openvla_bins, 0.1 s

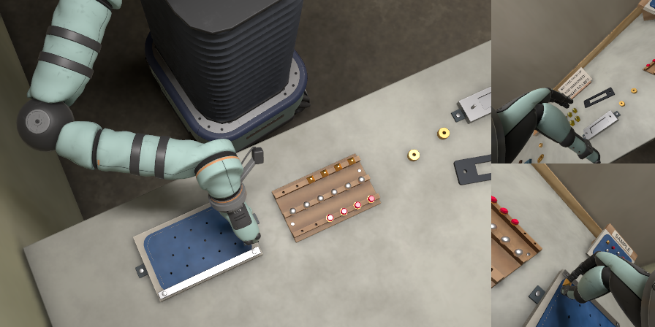R 2 126 1212, 0 24 97, 40 89 -22, 2, tips 13 29 104, 14 50 105, 6 37 54. L 426 -269 1068, 0 24 97, -54 -81 21, 81, tips 13 10 103, 18 -89 104, 3 -90 105. Base. Camera 1265, 0 -25 -97

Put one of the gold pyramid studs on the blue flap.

121 134 130 128 128 128 0 128 128 128 128 128 128 128 129 127 128 128 128 128 128 128 255 128 128 128 128 128 128 128 128 128 128 128 128
